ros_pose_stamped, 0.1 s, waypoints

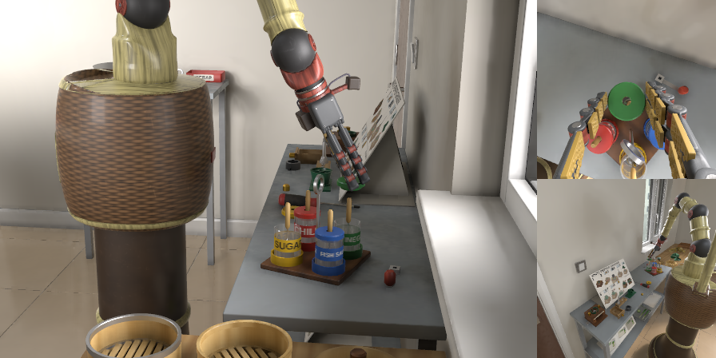R 536 -384 186, 42 15 -89, 33 -94 0, 55. Camera 472 -1832 603, -7 96 -29, 100 7 1
pose: {position: {x: 0.5355, y: -0.3840, z: 0.1864}, orientation: {x: -0.959, y: -0.163, z: -0.227, w: 0.039}}
gripper: {position: 0.0552}

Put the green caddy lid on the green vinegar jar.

pose: {position: {x: 0.5338, y: -0.3915, z: 0.1768}, orientation: {x: -0.960, y: -0.162, z: -0.226, w: 0.036}}
gripper: {position: 0.0457}
